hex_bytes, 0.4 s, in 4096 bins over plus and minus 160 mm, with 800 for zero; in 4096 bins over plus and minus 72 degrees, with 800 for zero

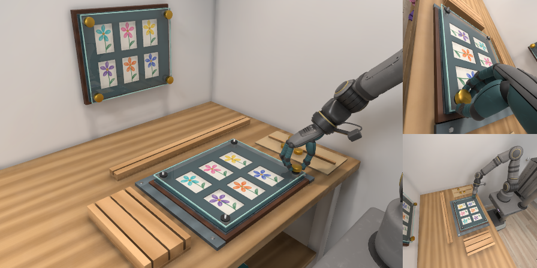R 255 457 727, 0 100 0, -100 0 -1, 19, tips 12 22 104, 19 55 105, 5 53 104. Base. Camera 511, 1 45 89, 100 -2 0

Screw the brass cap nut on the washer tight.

8067F68128067FC93CF40800800800800800800804814815800800800
